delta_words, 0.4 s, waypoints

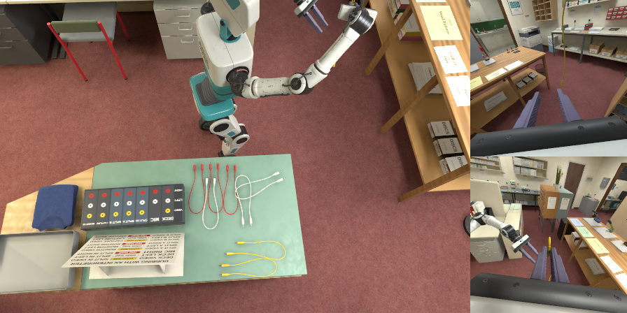R 501 931 1037, 19 50 85, 97 0 -22, 10. L 485 1239 1223, 68 50 -53, -61 0 -79, 44. Base. Camera 1507, 2 93 37, 100 -2 0

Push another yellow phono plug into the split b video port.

R right 1 tipaway 0 close 10 L right 1 down 1 cw 1 B501500480
